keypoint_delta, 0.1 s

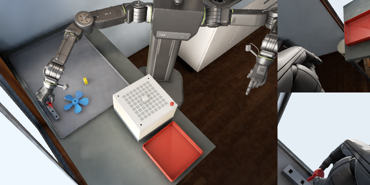R -401 1021 554, 0 100 1, -73 1 -69, 6, tips 13 26 104, 13 51 105, 6 38 53, -8 36 47, -18 35 43. L 546 848 582, 0 100 0, 31 0 95, 61, tips 13 11 103, 13 -89 104, 5 -36 63, -8 -33 56, -18 -33 50. Base. Camera 1138, 4 85 52, 100 -5 0

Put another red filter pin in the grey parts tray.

R490530503494500495502500504t501514496i502487495m500500501r500499500l500500500 L500500500502500504499500496t500500500i500500500m500500500r500500500l500500501 B500500500
